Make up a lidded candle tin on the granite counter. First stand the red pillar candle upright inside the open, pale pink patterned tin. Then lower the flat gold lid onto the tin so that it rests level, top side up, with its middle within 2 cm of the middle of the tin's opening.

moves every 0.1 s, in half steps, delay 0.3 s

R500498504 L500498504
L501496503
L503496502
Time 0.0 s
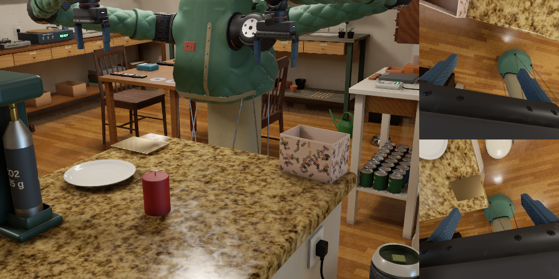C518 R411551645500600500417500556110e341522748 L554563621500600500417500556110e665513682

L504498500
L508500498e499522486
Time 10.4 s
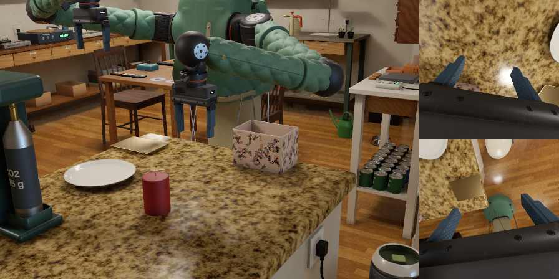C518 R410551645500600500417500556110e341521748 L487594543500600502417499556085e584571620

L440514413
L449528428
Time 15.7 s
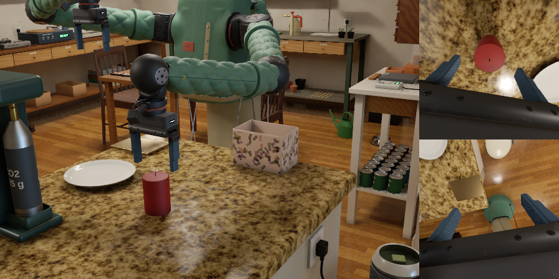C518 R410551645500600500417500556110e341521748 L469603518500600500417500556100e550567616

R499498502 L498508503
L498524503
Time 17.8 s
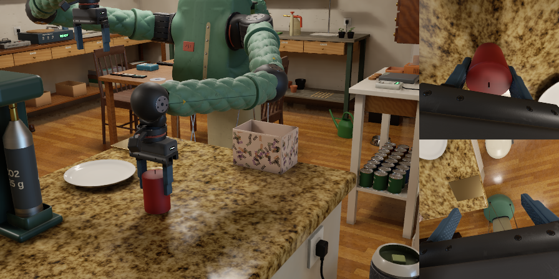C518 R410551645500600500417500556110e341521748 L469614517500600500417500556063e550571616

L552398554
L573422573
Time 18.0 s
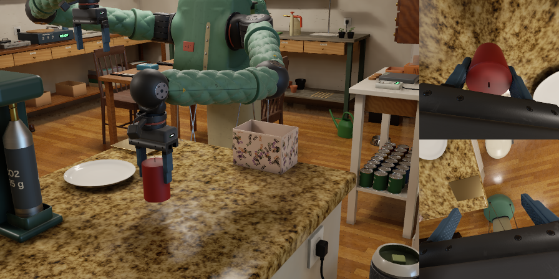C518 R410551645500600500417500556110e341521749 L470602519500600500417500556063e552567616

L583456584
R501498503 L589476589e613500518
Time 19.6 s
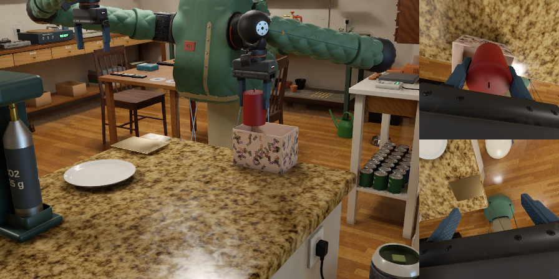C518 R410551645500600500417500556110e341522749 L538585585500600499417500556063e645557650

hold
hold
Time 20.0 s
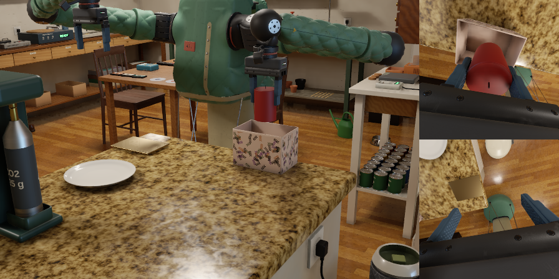C518 R410551645500600500417500556110e341522748 L543585589500600500417500556063e649556654

L499534502
L500560500
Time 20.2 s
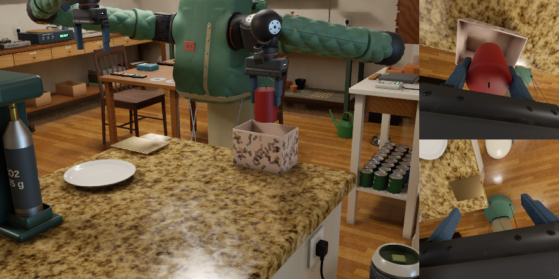C518 R410551645500600500417500556110e341522748 L543585589500600500417500556063e649556654

L500576500
L499586502
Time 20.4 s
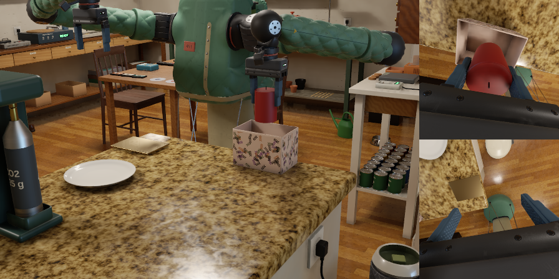C518 R410551645500600500417500556110e341522748 L543588590500600500417500556063e649556654

L501588503
L501574503
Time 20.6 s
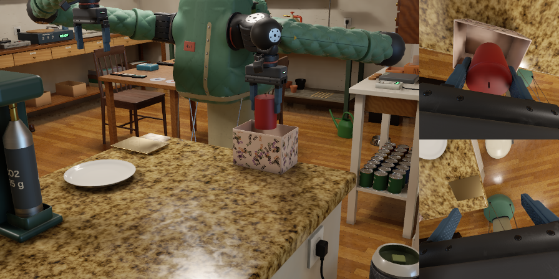C518 R410551645500600500417500556110e341522748 L543595589500600501417500556063e650557655

L500560504
L498542503
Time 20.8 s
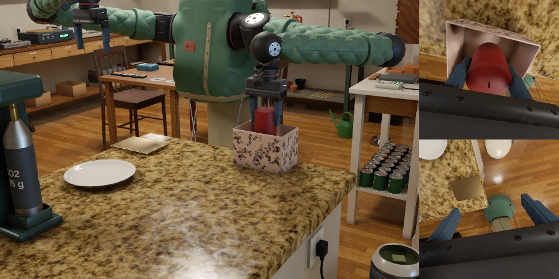C518 R410551645500600500417500556110e341522748 L543607589500600501417500557063e650558656

L500530504498502499519
L499512502
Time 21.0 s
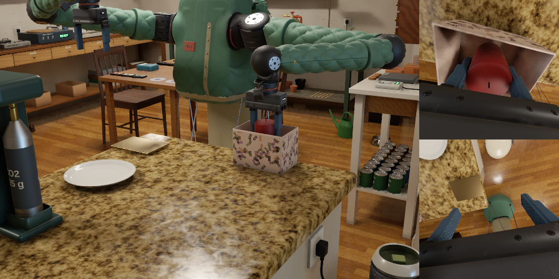C518 R410551645500600500417500556110e341522749 L543613589500600501417500556063e651559656

L501500503500500500500
hold
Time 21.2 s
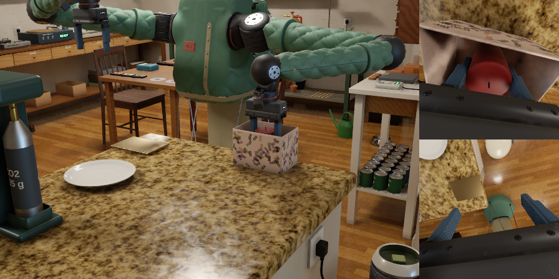C518 R410551645500600500417500556110e341522749 L543618589500600500418500557063e651560656

hold
hold
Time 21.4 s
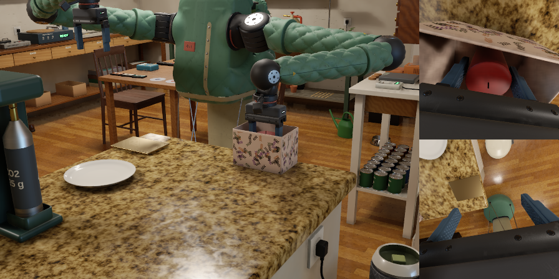C518 R410551645500600500417500556110e341522749 L543619589500600500418500557082e651560656

L499478502
L498454503
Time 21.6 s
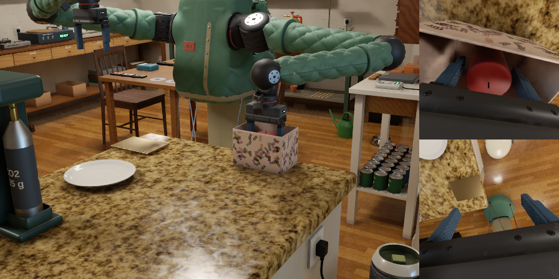C518 R410551645500600500417500556110e341522748 L543619589500600500418500557082e651560656

L498422503
L494402506500502500496
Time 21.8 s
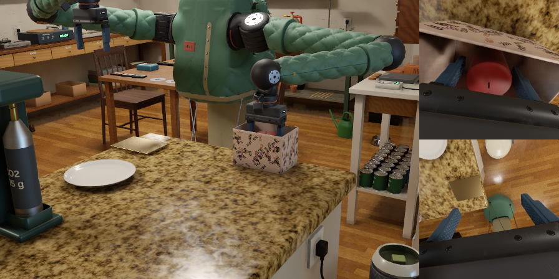C518 R410551645500600500417500556110e341522748 L543616589500600500418500557082e651560656

L473398514500516500500e476500474
L446412524499530502494e455504457
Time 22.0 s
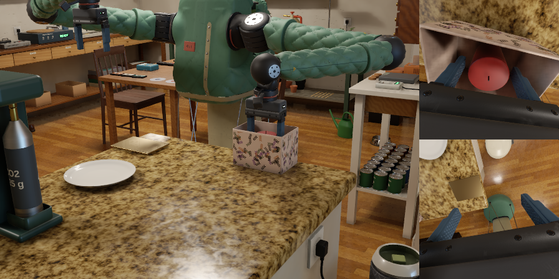C518 R410551645500600500417500556110e341522748 L543608589500600500418500557082e651559656

L417446535499546502500
L398476542498558499494
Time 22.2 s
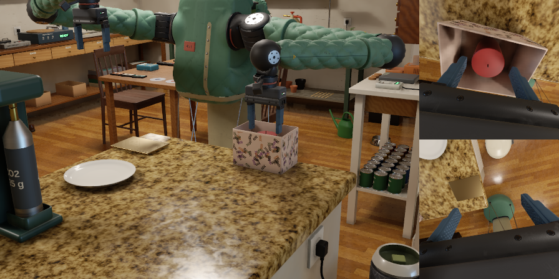C518 R410551645500600500417500556110e341522749 L541600590500600500420500560078e649558654

L389496546500562500500
R500500504500498500491 L389498546499562502494
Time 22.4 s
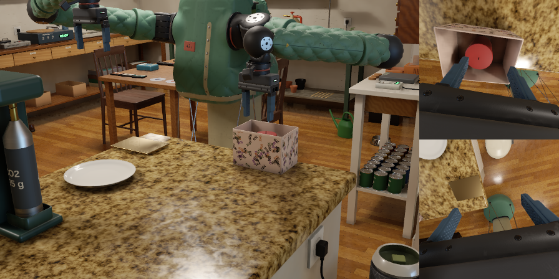C518 R410551645500600500417500556110e341522748 L533594593499600500430500572072e645559650

R503516506500492500500 L391496547499564502500
R507536509498486499471 L394496546499562502494
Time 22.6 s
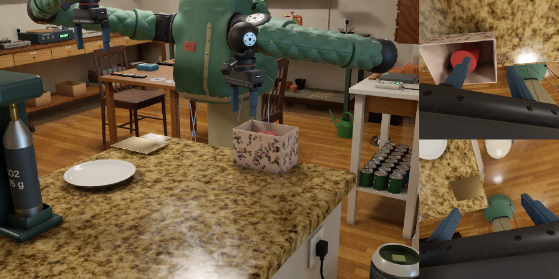C518 R410551645500600500417500556110e341522748 L522594597500600500448500585066e637562644

R513568510498474499500 L390496549499562502500
R516592512498464499477 L388498548499562502494e399526447
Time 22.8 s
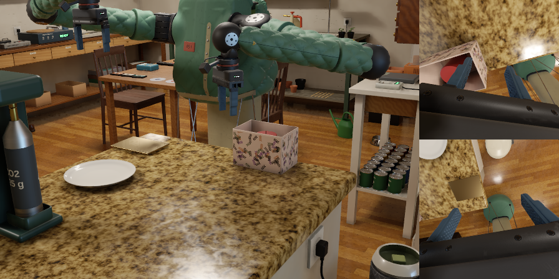C518 R410553645500600500416500555101e341523748 L511594602499600499468500595060e629565639

R518610513498458499500 L391498547502562501500e397522451
R520614514498456499474 L392498545502562501495
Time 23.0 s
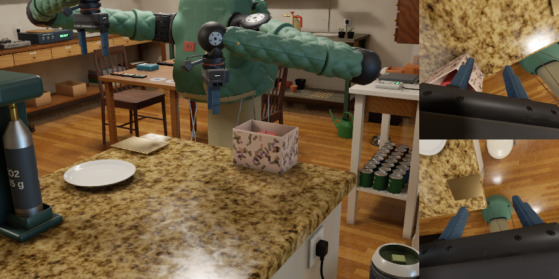C518 R412559646500600500412500547081e340527748 L499594607498600500490500600054e620568633

R521620515498456499500e498568492 L396510546501560503500
R522618513497456498476 L403524543499556502497
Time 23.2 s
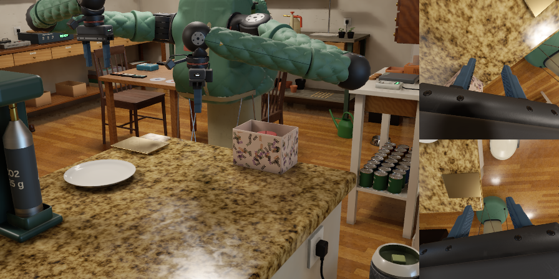C518 R414574647501600499404501530048e339534748 L485594612498600501519499598043e610570628

R524620514497456498500 L420550537499546502500
R520614514498460499486 L445572526499532502500
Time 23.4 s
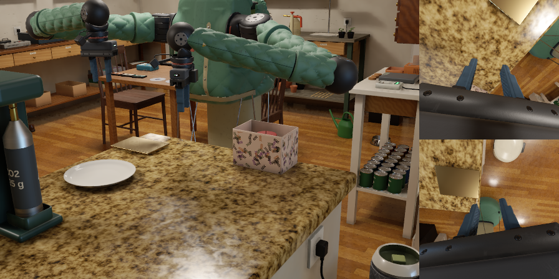C518 R416583648501600499402501518034e338540748 L477595616498600501534500594043e600572625

R516608512498466499500 L473584514501516503500
R514596508498474499500 L489584507500506500500e491536507
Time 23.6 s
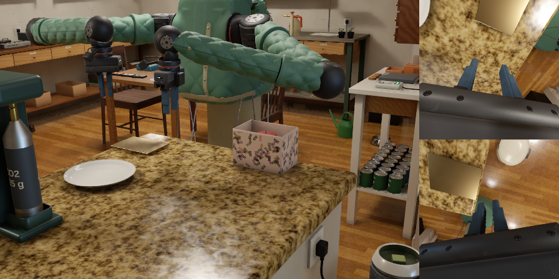C518 R418596649502600498400502502013e338547748 L468600620498600502551500586040e591576622

R508574507498484499500 L498566503e494526506
R503552506 L498546503e495520504
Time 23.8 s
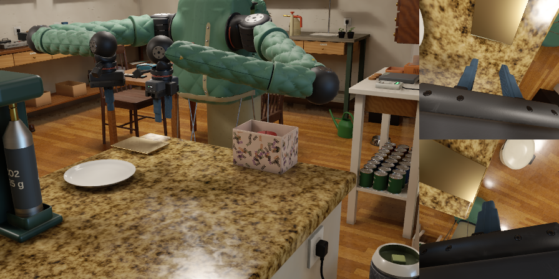C518 R420608650502600498401502489000e338554748 L465609621497600502557500582040e590580623

R500526504500498500500 L500524504
L498506503
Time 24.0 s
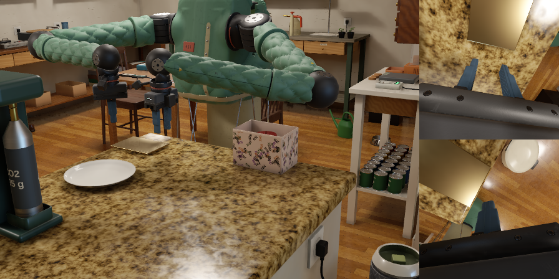C518 R421618650503600498402502482000e338558748 L464618621498600502557500582040e590582623

R499496502
L501496503
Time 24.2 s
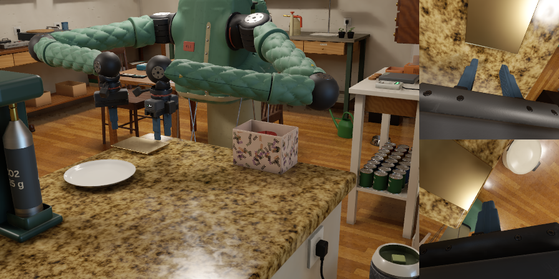C518 R421621651503600498402502482000e338560748 L464620621498600502557500582040e590584624

hold
hold
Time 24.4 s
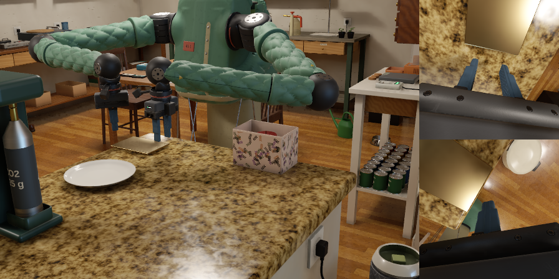C518 R421620650503600498402502481000e338560748 L464620621498600502557500582040e590584624

R500496504
R500494504
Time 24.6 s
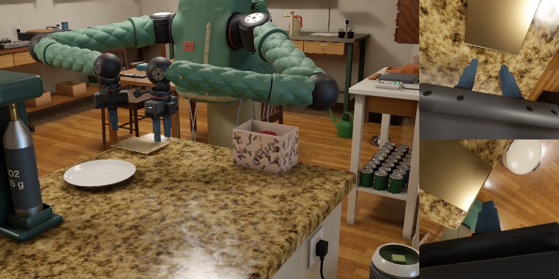C518 R421620650503600498402502481000e338560748 L464620621497600502557500582040e590584624

hold
hold
hold
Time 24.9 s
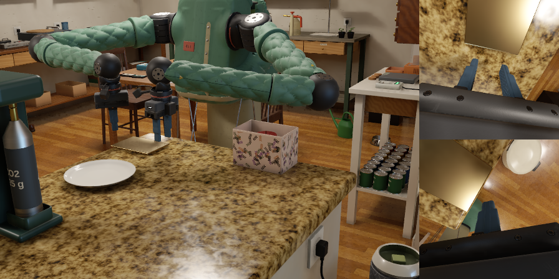C518 R421620651503600498402502482000e338560748 L464620621497600502557500582040e590584624

R506510501 L499510506
R512524500 L497526510502500501500
R513538498 L497538510
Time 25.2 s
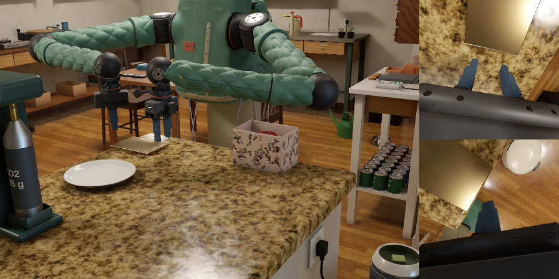C518 R421620651503600498402502482000e338560748 L464620621497600502557500582040e590584624

R510542499 L498542508
R506536501 L497534505
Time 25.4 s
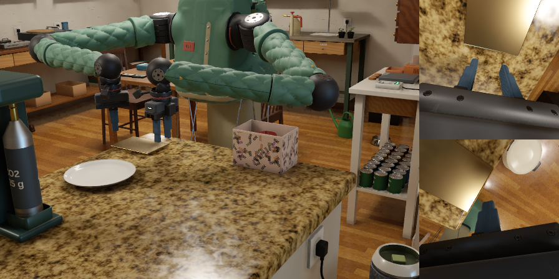C518 R422623650503600498402502481000e339561747 L464623622497600502557500582040e590585624

R501524503498500499500 L498522503
R501512503 L500510504
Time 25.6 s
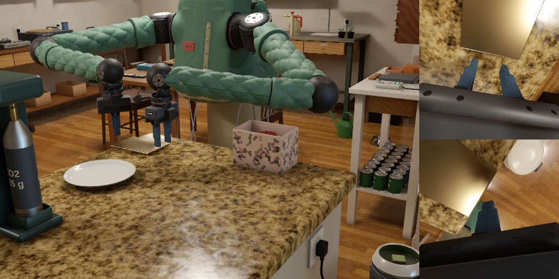C518 R423629650503600499402502482000e339564746 L464629622497600503557499582040e591587625

hold
R501498503
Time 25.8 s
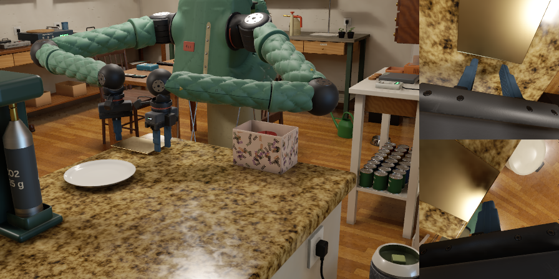C518 R423630650503600498402502482000e340566747 L463630622497600503557499582040e590588625

hold
L499498502
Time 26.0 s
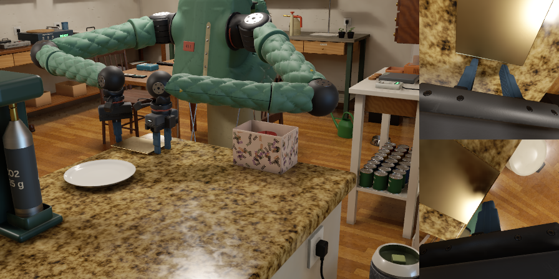C518 R423631650503600498402503481000e340566747 L463631623497600503557499582040e591589625

R502498501 L495498504
R505496499 L490496508
R509496496 L489496510
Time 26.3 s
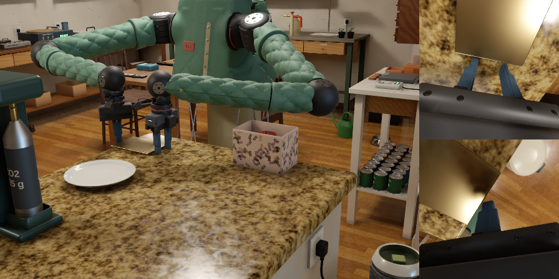C518 R423631650503600498402503481000e340566747 L464631623497600503557500582040e591589625

R509496496 L491496511
R512496495 L491496511
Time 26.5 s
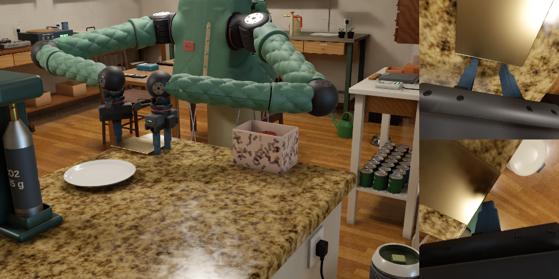C518 R424631649503600498402503482000e340566746 L463631623497600503557500582040e590589625

R514496496 L488496512
L487496513501502503500
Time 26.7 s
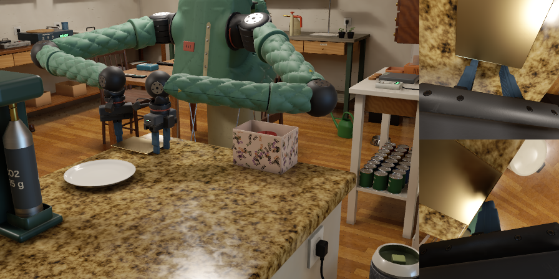C518 R424631649502600499402502482000e340566745 L463631623498600502556500583040e589589625

R512494495 L487494513
R512478495 L488478512
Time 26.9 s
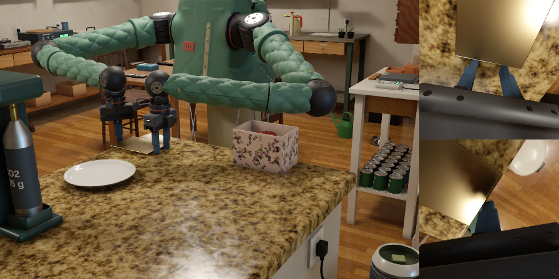C518 R424631649502600499402502482000e341566745 L463631623498600502556500583040e589589625

R516458496 L491458511
R531440490496500495500 L507440504
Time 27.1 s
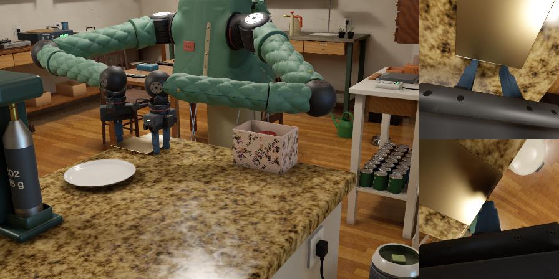C518 R424631649501600499402501482000e341566745 L462631623499600501556500583040e589589625

R548432482 L524432495
R568434471495500492500 L543436486
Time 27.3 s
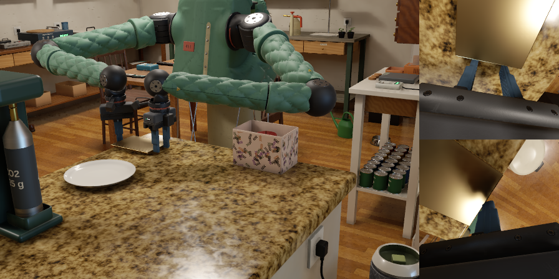C518 R425628649501600499402501482000e341564744 L463628623499600501556500583040e589588624

R581438464493500491500 L556442480
R585444462493498491500 L562446478e556468512
